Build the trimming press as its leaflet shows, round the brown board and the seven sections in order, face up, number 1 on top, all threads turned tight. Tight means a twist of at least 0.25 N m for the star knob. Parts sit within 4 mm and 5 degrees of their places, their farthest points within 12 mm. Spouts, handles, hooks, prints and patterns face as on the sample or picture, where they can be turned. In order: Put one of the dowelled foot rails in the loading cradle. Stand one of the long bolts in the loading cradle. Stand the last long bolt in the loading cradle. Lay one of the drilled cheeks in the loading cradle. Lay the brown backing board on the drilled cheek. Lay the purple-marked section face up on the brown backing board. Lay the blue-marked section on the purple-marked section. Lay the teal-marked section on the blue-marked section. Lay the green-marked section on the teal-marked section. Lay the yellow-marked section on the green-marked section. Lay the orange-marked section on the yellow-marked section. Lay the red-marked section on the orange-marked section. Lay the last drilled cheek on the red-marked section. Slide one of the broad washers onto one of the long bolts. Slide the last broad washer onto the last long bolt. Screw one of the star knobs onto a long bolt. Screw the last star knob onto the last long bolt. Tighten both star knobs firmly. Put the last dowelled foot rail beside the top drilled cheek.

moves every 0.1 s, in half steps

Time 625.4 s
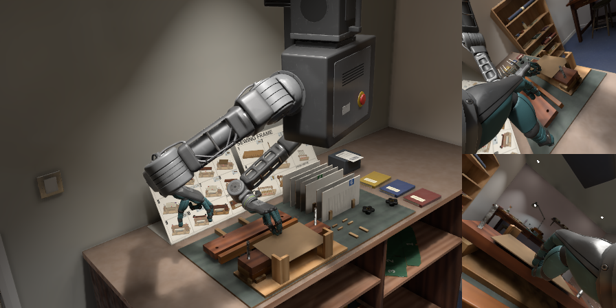C523 R526740633535580451552440439004t515534626i523552624m507554625r490543556e559666699 L456715618501600500404501471086t515504624i524403625m506403625r490460566e452631536

hold
Rt499512497i500499500m500496499
Rt500499500i500501500m500499500
R502502498t500498500i500502500m500502500
Rt500496500i500505500m500505500
Rt500498499
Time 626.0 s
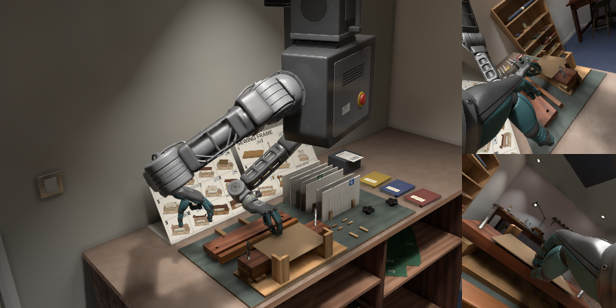C523 R526741633535580452552440439009t515530626i523554624m507556625r490543556e559666699 L456715618501600500404501471086t515504624i524403625m506403625r490460566e452631536

hold
hold
hold
R498500502
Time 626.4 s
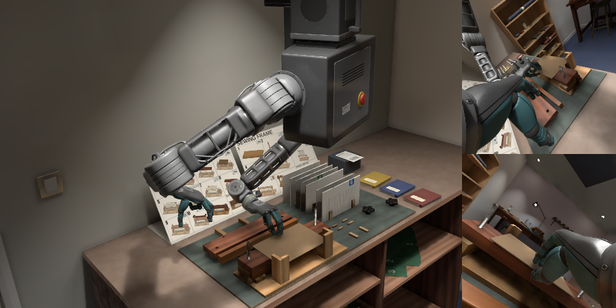C523 R526741633535580452552441439014t515529625i523557625m507559625r490543556e559666699 L456715618501600500404501471086t515504624i524403625m506403625r490460566e452631536

R496500504
R491498511
R481496522t500501500m500501500r500499502
R476488532t500503500i501501501r500499505
